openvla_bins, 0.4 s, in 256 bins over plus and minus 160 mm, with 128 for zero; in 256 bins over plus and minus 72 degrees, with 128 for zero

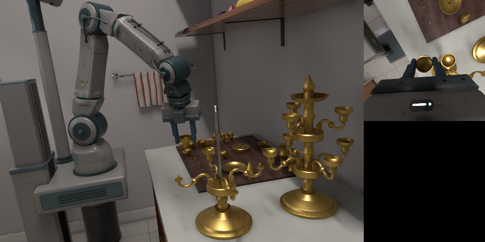R 12 56 902, 14 89 43, 98 -6 -20, 43. Base. Camera 479, -10 -97 -23

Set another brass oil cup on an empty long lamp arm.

116 146 56 128 128 128 76 128 128 128
